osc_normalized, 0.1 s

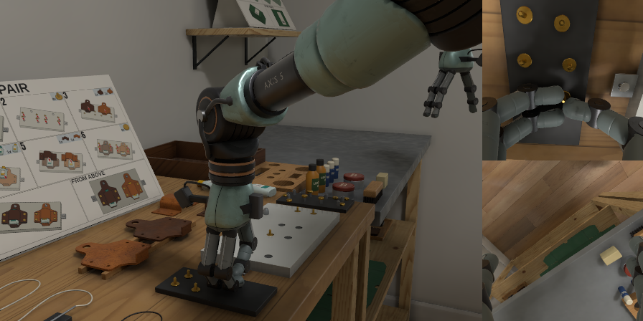R 545 -236 179, 0 0 -100, 0 100 0, 126, tips 0 -75 146, 12 74 147, -12 74 147. L 308 487 9, 0 0 -100, 57 -82 0, 0, tips 0 9 129, 12 -7 130, -12 -5 130. Base. Camera -247 785 326, 85 -48 -22, -49 -87 0

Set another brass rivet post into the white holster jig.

[0.000, 0.000, 0.000, 0.000, 0.000, 0.000, -1.00, 0.000, 0.000, 0.000, 0.000, 0.000, 0.000, 0.000, 0.000, 0.000, 0.000, -0.008, 0.044, 0.000, 0.000, 0.000, 1.00, 0.000, 0.000, 0.000, 0.000, 0.000, 0.000, 0.000, 0.000, 0.000, 0.000, 0.000, 0.000]
